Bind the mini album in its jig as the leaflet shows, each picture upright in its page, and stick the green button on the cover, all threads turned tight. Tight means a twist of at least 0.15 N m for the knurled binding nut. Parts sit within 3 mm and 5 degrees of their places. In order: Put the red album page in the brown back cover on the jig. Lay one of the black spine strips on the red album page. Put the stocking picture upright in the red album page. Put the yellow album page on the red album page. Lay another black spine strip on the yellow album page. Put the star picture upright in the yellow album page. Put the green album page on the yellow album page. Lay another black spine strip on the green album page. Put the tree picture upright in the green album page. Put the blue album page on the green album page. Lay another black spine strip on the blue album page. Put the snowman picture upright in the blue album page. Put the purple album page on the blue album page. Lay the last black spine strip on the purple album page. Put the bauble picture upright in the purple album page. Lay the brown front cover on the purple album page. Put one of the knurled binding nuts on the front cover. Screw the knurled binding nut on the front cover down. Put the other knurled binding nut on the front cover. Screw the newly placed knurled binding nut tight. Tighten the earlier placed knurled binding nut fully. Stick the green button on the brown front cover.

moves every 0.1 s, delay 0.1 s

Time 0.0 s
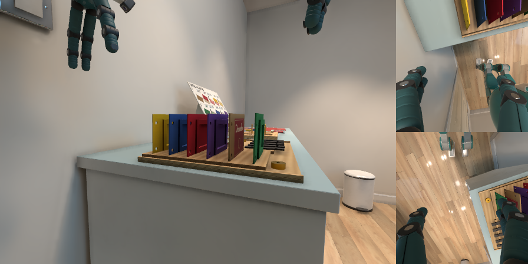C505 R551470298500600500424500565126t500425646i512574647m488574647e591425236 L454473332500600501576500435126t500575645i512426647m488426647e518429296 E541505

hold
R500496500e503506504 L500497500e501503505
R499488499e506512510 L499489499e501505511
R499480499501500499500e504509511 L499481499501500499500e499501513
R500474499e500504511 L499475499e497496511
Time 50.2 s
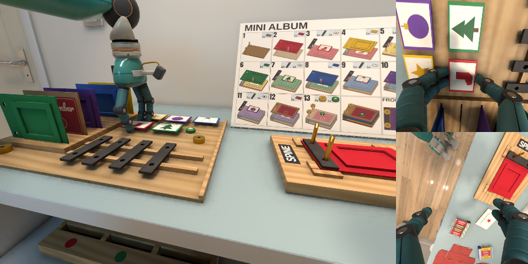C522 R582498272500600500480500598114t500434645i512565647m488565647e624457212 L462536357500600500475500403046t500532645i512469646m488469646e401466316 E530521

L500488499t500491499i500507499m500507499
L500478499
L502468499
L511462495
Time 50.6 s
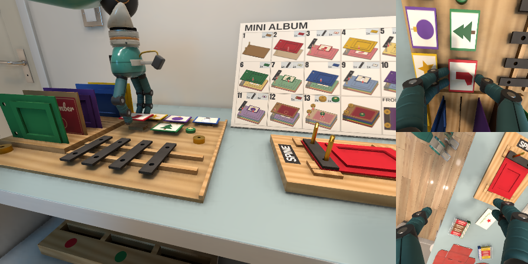C522 R582498272500600500480500598114t500434645i512565647m488565647e624457212 L462529357500600500475500403046t500532646i512469646m488469646e400464316 E530521

L522462490
L535473485
L544485480e530500516
L549494478
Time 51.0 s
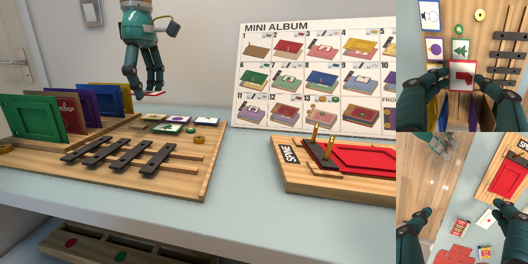C522 R582498272500600500480500598114t500434645i512565647m488565647e624457212 L476515351500600500475500403046t500532646i512469646m488469646e409461320 E530521

L549499478
L549502478
L549501478
L550501478
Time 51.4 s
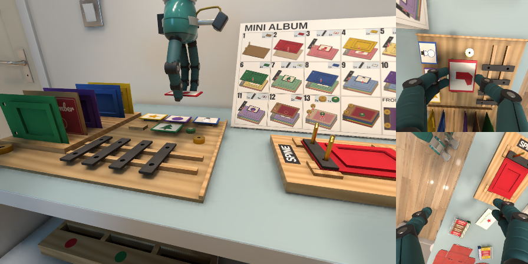C522 R582498272500600500480500598114t500434645i512565647m488565647e624457212 L495515342500600500475500403046t500532646i512469646m488469646e421464325 E530521

L549502478499500500500
L549502478e545502505
L549501478
L549501478500501499500
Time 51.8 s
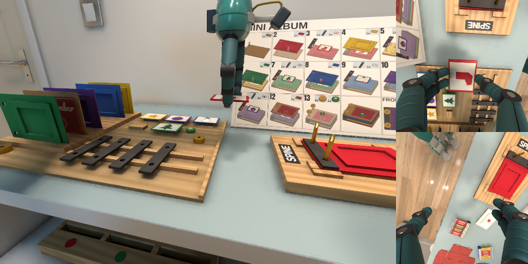C522 R582498272500600500480501598114t500434645i512565647m488565647e624457212 L520515332499600500475500403046t500532646i512469646m488469646e447466329 E530521

L549501477
L549502477
L549502478
L548502478
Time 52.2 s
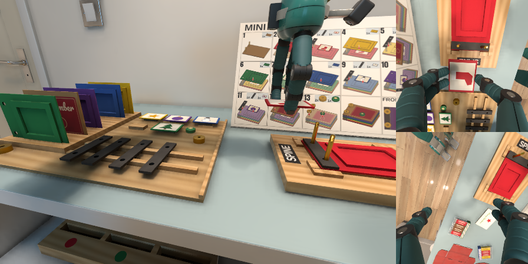C522 R582498272500600500480500598114t500434645i512565647m488565647e624457212 L539516323500600500474500403046t500532646i512469646m488469646e463467327 E530521

L547502479
L541503481e540496482
L534504484
L523504490
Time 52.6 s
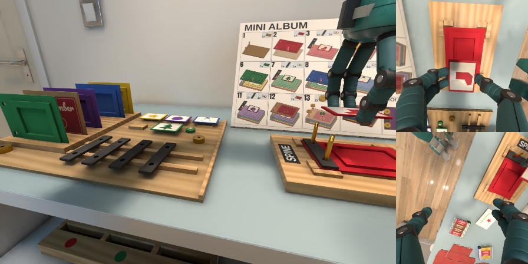C522 R582498272500600500480500598114t500434645i512565647m488565647e624457212 L560517314500600500474500403046t500532646i512469646m488469646e486466318 E530521

L513504494
L505502498
hold
hold
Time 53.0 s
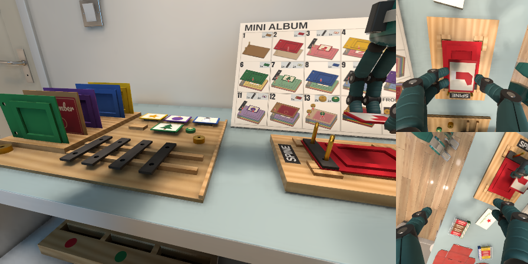C522 R582498272500600500480500598114t500434645i512565647m488565647e624457212 L563518313500600500474500403046t500532646i512469646m488469646e489467316 E530521

L500500500
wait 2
L501503500
L502508500
L503515500500499500500
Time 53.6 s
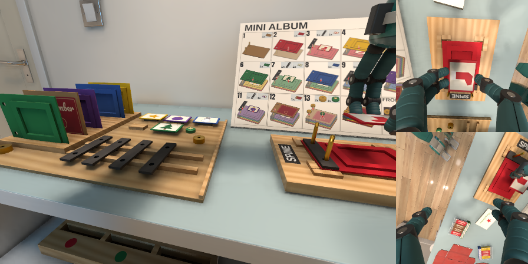C522 R582498272500600500480500598114t500434645i512565647m488565647e624457212 L564520313500600500474501403046t500532646i512469646m488469646e489468316 E530521

L504520500500499499500
L504522500
L502520500
L501514500
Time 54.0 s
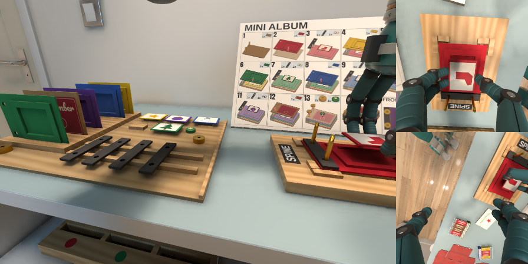C522 R582498272500600500480500598114t500434645i512565647m488565647e624457212 L565528313501600500475501403046t500532646i512469646m488469646e490472315 E530521

L500509501
L500504500
L500502500
hold
hold
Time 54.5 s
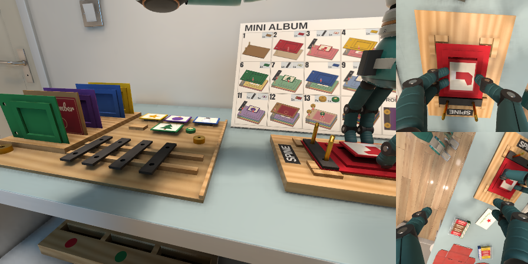C522 R582498272500600500480500598114t500434645i512565647m488565647e624457212 L565531313501600500475501403046t500532646i512469646m488469646e490474315 E530521

Lt500493498i500505499m500505499
Lt500498500i500502500m500502500
Lt500501500i500499500m500499500
Lt500502500i500498500m500497500
Lt500504500i500497500m500496500
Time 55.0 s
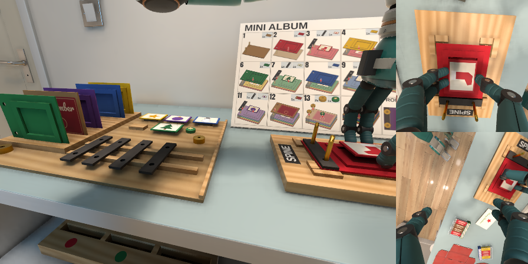C522 R582498272500600500480500598114t500434645i512565647m488565647e624457212 L565531313501600500475501403048t500532645i512468647m488468646e490474315 E530521

Lt500505500i500496500m500496500
Lt500505500m500496500
Lt500505500m500496500
L500500500t500502500
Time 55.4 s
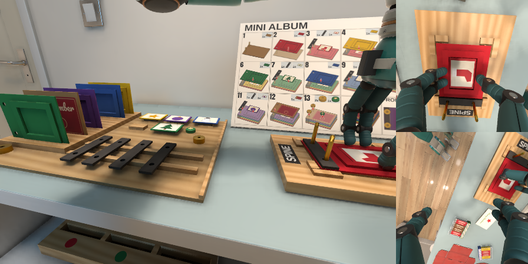C522 R582498272500600500480500598114t500434645i512565647m488565647e624457212 L565531313501600500475501403054t500536645i512465647m488465646e490474315 E530521

L500497500m500497501
L500492500i500498500m500497501
L500485500i500499500m500501500
L500481500
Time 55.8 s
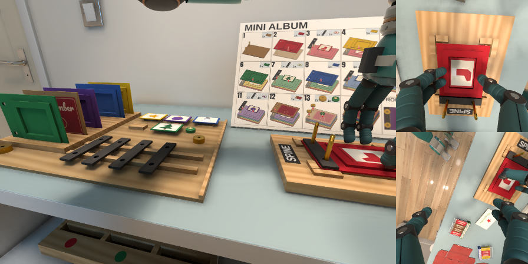C522 R582498272500600500480500598114t500434645i512565647m488565647e624457212 L565529313501600501475501403058t500538645i512463647m488462647e490473315 E530521

L500484500i500501500m500502500
L500490500
L500495500
hold
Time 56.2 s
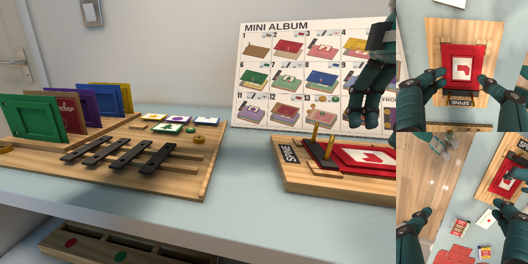C522 R582498272500600500480500598114t500434645i512565647m488565647e624457212 L565522313501600501475501403058t500538645i512463647m488463647e490470315 E530521

hold
hold
L500496500t500492500i500508500m500508500
L499490501t500488500i500512500m500512500
L494481504t500488500i500512500m500512500e494487504
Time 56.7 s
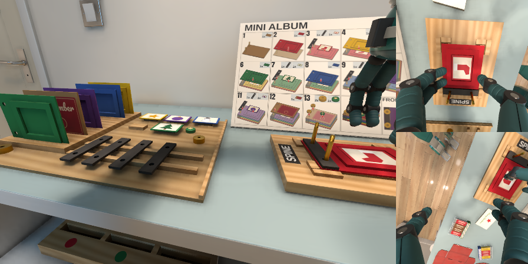C522 R582498272500600500480500598114t500434645i512565647m488565647e624457212 L565521313501600500475501403050t500534645i512467647m488467647e490469315 E530521

L487476508t500488500i500512500m500512500e488484508
L476476514t500499500i500502500m500502500
L465481521t500495499i500504499m500504499
L459487525t500498500i500502500m500502500
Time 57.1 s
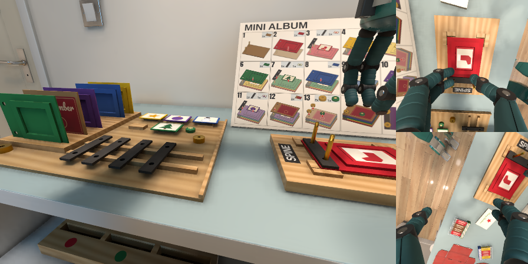C522 R582498272500600500480500598114t500434645i512565647m488565647e624457212 L557511317502600501475501403029t500524645i512478647m488478647e481463321 E530521

L457493526t500496499i500504499m500504499
L457496526t500498500i500502500m500502500
L457498526t500499500e458498511
L456498527t500496499i500503499m500503499e458496508
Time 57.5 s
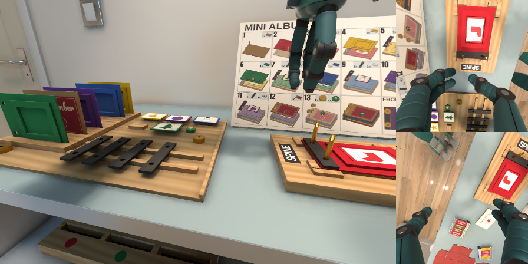C522 R582498272500600500480500598114t500434645i512565647m488565647e624457212 L538508329502600500475501403022t500520645i512481646m488481646e462463327 E530521

L456498527t500501500i500500501m500500501
L457498527t500498500i500502500m500502500
L457499527500500501500t500500501i500501501
L456498526t500499500i500502499
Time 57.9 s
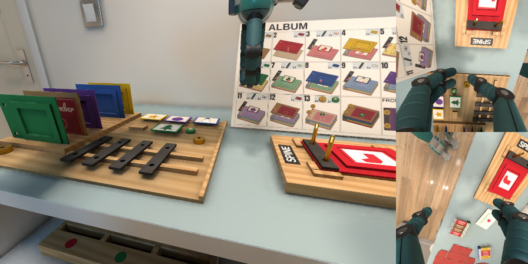C522 R582499272500600500480500598114t500434645i512565647m488565647e624457212 L519508340501600500475500403020t500519645i512482646m488482646e444463329 E530521

L456498526t500500501i500501500
L456497527t500498500i500502500m500502500
L456498527t500501500i500499500m500499500e466494494
L457498526t500500501m500500501
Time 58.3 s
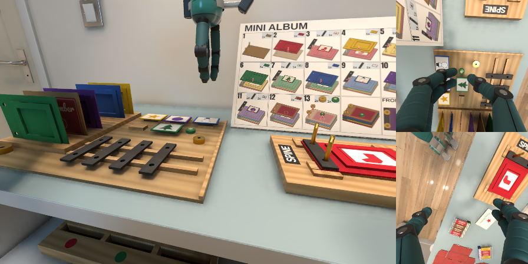C522 R582499272500600500480500598114t500434645i512565647m488565647e624457212 L502507350501600500475500403018t500518645i512484646m488483646e432462328 E530521

L457498526t500501500i500499500m500499500
L457498526
L456498527501500501500
L456498527
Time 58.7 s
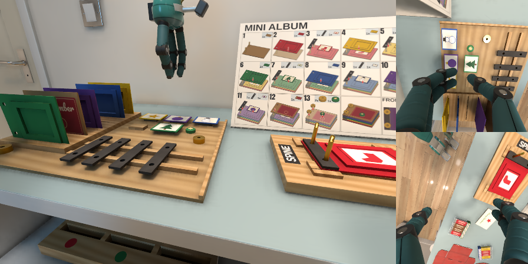C522 R582498272500600500480500598114t500434645i512565647m488565647e624457212 L483506362501600500475500403019t500518645i512483646m488483646e419460325 E530521

L457498526
L457498526
L458498525e489494495
L463498521
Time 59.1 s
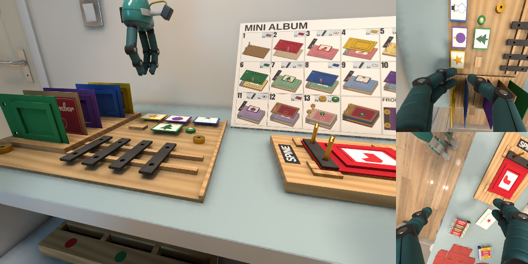C522 R582498272500600500480500598114t500434645i512565647m488565647e624457212 L461504375501600500475500403019t500519645i512483646m488483646e411459321 E530521

L471498517
L480499512500500501500
L488500508
L495500504
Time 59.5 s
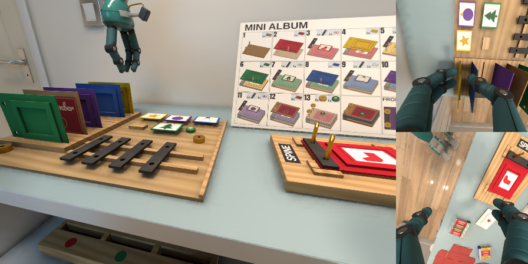C522 R582498272500600500480500598114t500434645i512565647m488565647e624457212 L450504381500600500475500403019t500519645i512483646m488483646e410458320 E530521

hold
hold
hold
hold
L499503500
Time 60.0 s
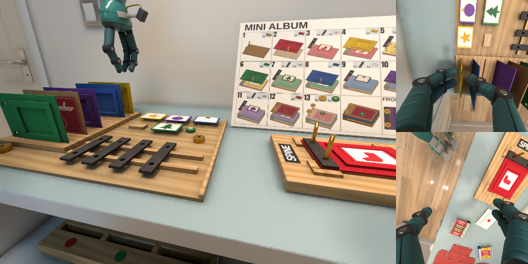C522 R582498272500600500480500598114t500434645i512565647m488565647e624457212 L449504382500600500475500403019t500519645i512483646m488483646e410458320 E530521

L496506501
L493512502501500500500
L491517503
L493519503
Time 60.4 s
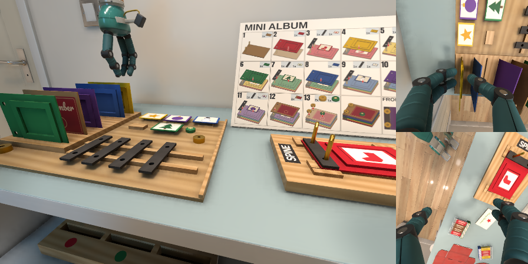C522 R582498272500600500480500598114t500434645i512565647m488565647e624457212 L446508382500600501475501403019t500519645i512483646m488483646e408459320 E530521

L495519502
L498515501501500500500
L499510500
hold
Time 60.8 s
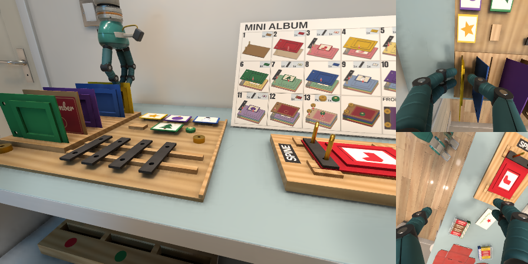C522 R582498272500600500480500598114t500434645i512565647m488565647e624457212 L445515383500600501475501403019t500519645i512483646m488483646e406462319 E530521

hold
hold
Lt500496500i500504500m500504500
hold
Lt500496500i500504500m500504500
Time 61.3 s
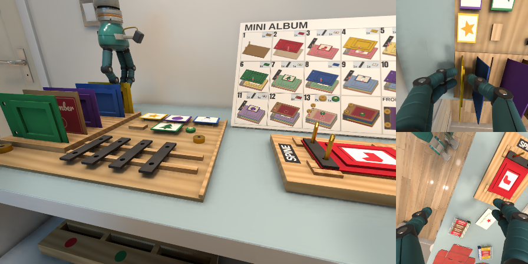C522 R582498272500600500480500598114t500434645i512565647m488565647e624457212 L445515383500600501475501403014t500516645i512485646m488485646e406462319 E530521

Lt500496500i500504500m500504500
Lt500496500i500504500m500504500
Lt500496500i500504500m500504500
Lt500496500i500505500m500504500
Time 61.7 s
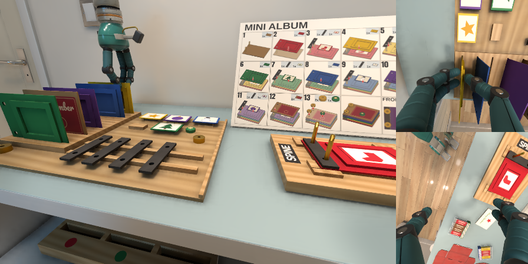C522 R582498272500600500480500598114t500434645i512565647m488565647e624457212 L445515383500600501475501403006t500512645i512489646m488489646e406462319 E530521

Lt500496500i500505500m500504500
Lt500499500i500501500m500501500
Lt500492496i500505497m500505497
Lt500485492i500511494m500511495
Lt500480488i500516492m500515492
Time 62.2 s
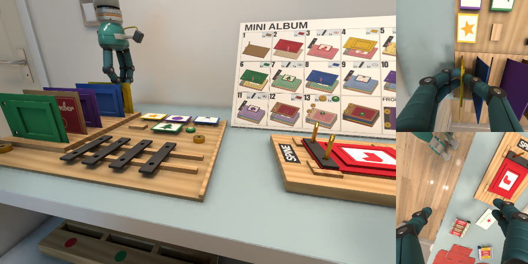C522 R582498272500600500480500598114t500434645i512565647m488565647e624457212 L445515383500600501475501403001t500509645i512491646m488491646e406462319 E530521

L500498500t500482490m500515493
L500493500t500485492
R499499501501499501500 L500483500m500515493
R497499503502498501500 L500473500i500516492
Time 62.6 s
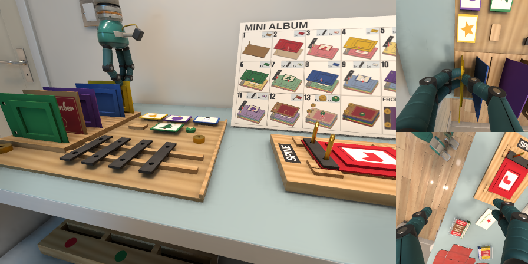C522 R582498273500600500480500598114t500434645i512565647m488565647e624457212 L445512383500600501475501403000t500506643i512492646m488492646e407460319 E530521

R493498506503497502500 L500463499
R488496509505494504500 L500454499
R485494512506492505500 L504451497498498500500e514481504
R484494513507492505500 L513454492496495499500
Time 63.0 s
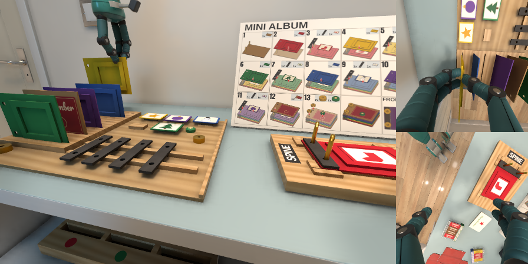C522 R578497276495600506473493596114t500434645i512565647m488565647e624457213 L445495383500600501475501403000t500506643i512492646m488492646e408456319 E530521

R483494514508492505500 L523465487494492498500
R482494514508491505500 L531479482491488497500e518488504
R482494514508491505500 L536490480489486496500e516486502
R483494514508491505500 L537495479489485496500e514492503
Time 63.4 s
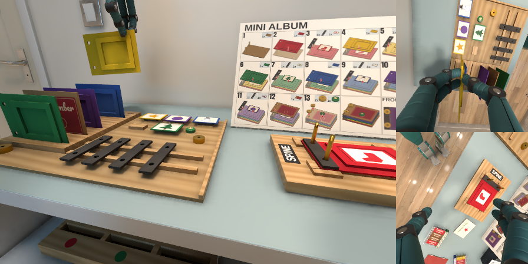C522 R569493283486597517461479590114t500434645i512565647m488565647e622459217 L458482375506599489492490401000t500506643i512492646m488492646e418448322 E530521

R483495514507491505500 L538500479489485496500e513502505
R483494514507491505500e498504507 L538501479489486495500e511505505
R482492515508491506500e497502506 L537499480489486495500e509503503
R482494514508491506500 L536500479489485495500
